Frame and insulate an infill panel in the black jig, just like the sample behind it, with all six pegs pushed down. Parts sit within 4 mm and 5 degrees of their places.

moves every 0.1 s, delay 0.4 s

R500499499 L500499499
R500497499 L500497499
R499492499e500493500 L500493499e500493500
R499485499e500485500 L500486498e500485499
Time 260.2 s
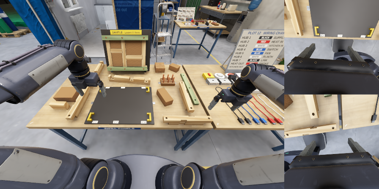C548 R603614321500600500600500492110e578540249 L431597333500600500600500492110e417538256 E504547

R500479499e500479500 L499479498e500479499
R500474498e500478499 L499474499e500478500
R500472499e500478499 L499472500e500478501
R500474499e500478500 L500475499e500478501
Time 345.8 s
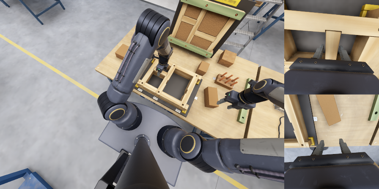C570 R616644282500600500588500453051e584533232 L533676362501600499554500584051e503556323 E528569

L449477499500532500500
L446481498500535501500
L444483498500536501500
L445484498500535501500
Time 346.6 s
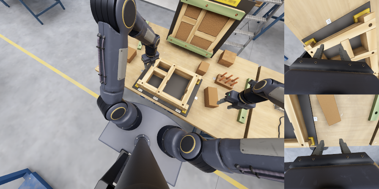C570 R617644282500600500588500453051e584533232 L503654362501600499595500533051e469538318 E528569

L453486498500531501500
L465490499500524500500
L477493499500515500500
L490496499500507500500
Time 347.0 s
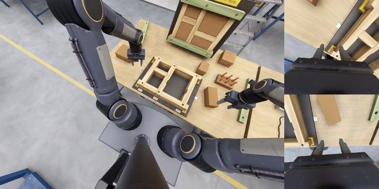C570 R617644282500600500588500453051e585533232 L480648362501600499598499482051e451534311 E528569

L496499499
hold
hold
hold
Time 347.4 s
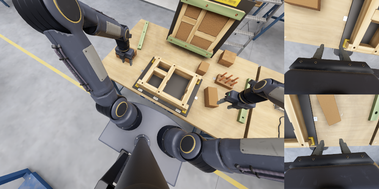C570 R617644282500600500588500453051e585533232 L468644362501600500589499455051e445533308 E528569

L500499499
hold
L501499499
hold
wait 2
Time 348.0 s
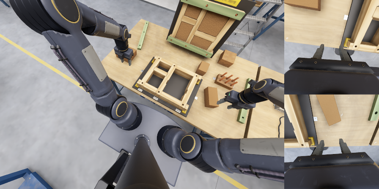C570 R617644282500600500588500453051e585533232 L467644362500600499588499453051e445533307 E528569

E499492
E497471
E494447
E493436
E494446
hold
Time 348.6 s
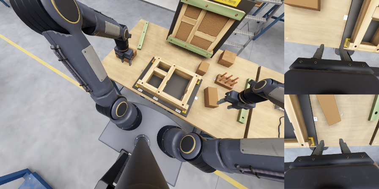C569 R617644282500600500588500453051e585534232 L467644361500600499588499453051e445533307 E527568

hold
hold
hold
hold
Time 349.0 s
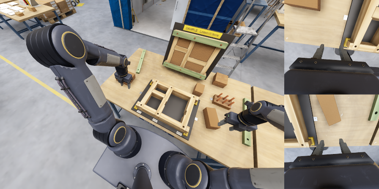C555 R615649281500600500589500455051e585538231 L464649357500600499589499455051e443538302 E526554

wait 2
B499501499
B498504498
B496508496
B494512494
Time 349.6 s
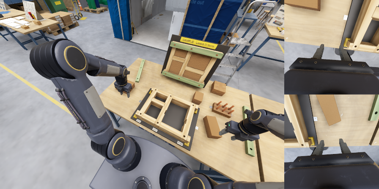C553 R615650281500600500589500455051e585539231 L463650356500600499590499456051e443539302 E526553

B492516491
B490520489
B488524487
B486528484
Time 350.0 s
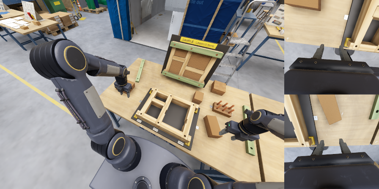C553 R615650281500600500589500455051e584539231 L463650356500600499590499456051e442539301 E526553

B485532482
B483535481
B481539478
B479543476
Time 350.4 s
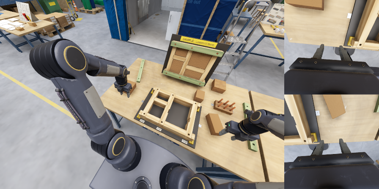C553 R615650281500600500589500455051e584539231 L463650356500600500590499456051e442539301 E526553

B478545475
B477548474
B476552472
B474556470
